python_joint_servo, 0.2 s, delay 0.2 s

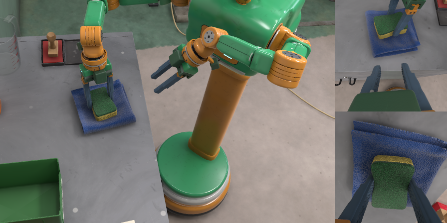R joints 73 57 -67 94 -93 88 154, 405 -219 924, 9 19 -98, -88 48 1, 55. L joints 120 13 -100 125 -100 53 -99, 306 -91 1016, 32 -46 -82, -67 -73 15, 36. Torso joints 796. Camera 959 266 1910, -53 -25 -81, -56 82 11
right.servo_j([1.273, 0.993, -1.178, 1.637, -1.627, 1.535, 2.682])
right.gripper.move(0.055)
left.servo_j([2.089, 0.225, -1.743, 2.176, -1.745, 0.932, -1.725])
left.gripper.move(0.036)
torso.move(0.796)

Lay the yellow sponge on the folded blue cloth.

right.servo_j([1.266, 0.993, -1.180, 1.637, -1.633, 1.524, 2.680])
right.gripper.move(0.054)
left.servo_j([2.087, 0.228, -1.744, 2.175, -1.744, 0.931, -1.728])
